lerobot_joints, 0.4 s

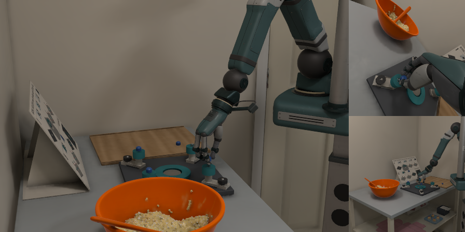R joints -66 27 129 -11 0, 239 444 107, 0 -1 -100, 40 92 -2, 11, tips 15 34 124, 24 59 125, 6 61 125. Torso joints 712. Base. Camera -313 1590 606, 48 -83 -28, -86 -50 0
{"j1.pos": -66.2, "j2.pos": 26.5, "j3.pos": 128.6, "j4.pos": -11.3, "j5.pos": -0.2, "grip.pos": 12, "thumb_x.pos": 15.2, "thumb_y.pos": 33.8, "thumb_z.pos": 124.5, "index_x.pos": 23.9, "index_y.pos": 59.0, "index_z.pos": 125.5, "middle_x.pos": 6.1, "middle_y.pos": 60.9, "middle_z.pos": 125.0, "t1.pos": 712.3, "forward.pos": 0.0, "left.pos": 0.0, "turn_left.pos": 0.0}

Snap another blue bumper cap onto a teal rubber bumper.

{"j1.pos": -66.5, "j2.pos": 28.8, "j3.pos": 128.4, "j4.pos": -13.3, "j5.pos": 0.1, "grip.pos": 0, "thumb_x.pos": 16.0, "thumb_y.pos": 39.2, "thumb_z.pos": 122.5, "index_x.pos": 23.3, "index_y.pos": 56.2, "index_z.pos": 124.6, "middle_x.pos": 6.1, "middle_y.pos": 58.6, "middle_z.pos": 124.2, "t1.pos": 712.3, "forward.pos": 0.0, "left.pos": 0.0, "turn_left.pos": 0.0}
